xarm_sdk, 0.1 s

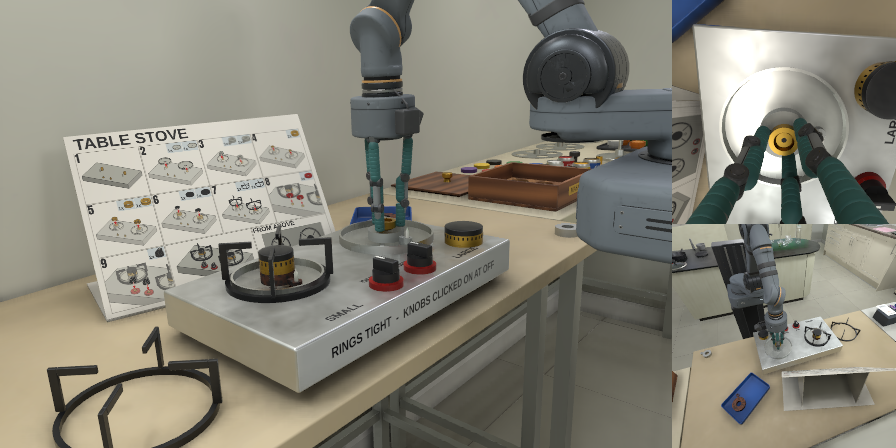R 483 108 106, 0 0 -100, -69 -72 0, 33. Camera -94 811 356, 68 -69 -27, -72 -69 -5
arm.set_servo_cartesian([482.9, 108.3, 105.8, -179.9, 0.0, -43.9])
arm.set_gripper_position(217)

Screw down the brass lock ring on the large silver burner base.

arm.set_servo_cartesian([483.1, 107.3, 105.9, -179.9, 0.0, -55.4])
arm.set_gripper_position(3)
